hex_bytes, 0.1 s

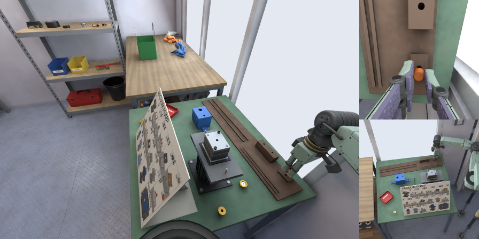R 429 525 294, 0 100 0, 94 0 34, 15. Base. Head 0 42. Camera 586, 0 67 74, 100 0 0

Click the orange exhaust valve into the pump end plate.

83179177D7F2802739FFF800800800800800
